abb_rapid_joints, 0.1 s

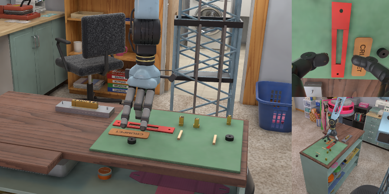R joints 30 76 10 90 -36 16 17, 674 -243 855, 2 0 -100, 99 -16 2, 43, tips 0 -35 158, 30 123 158, 0 32 160, -30 125 157. Torso joints 840. Camera 1850 -148 1359, -93 -7 -35, -9 100 3
MoveAbsJ [29.7,75.9,10.4,89.9,-36.4,16.3,17.3], vmax, fine, tool0;
g_MoveTo 43.5;
Set_thumb [0.0,-34.5,158.0];
Set_index [30.3,123.3,158.3];
Set_middle [0.0,32.2,159.8];
Set_ring [-30.3,124.8,156.6];
Set_torso [840.5];

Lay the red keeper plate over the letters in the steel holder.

MoveAbsJ [29.6,76.6,10.2,89.3,-36.4,16.1,17.3], vmax, fine, tool0;
g_MoveTo 43.3;
Set_thumb [0.0,-34.3,157.9];
Set_index [30.3,125.3,156.9];
Set_middle [0.0,33.1,159.9];
Set_ring [-30.3,125.2,157.3];
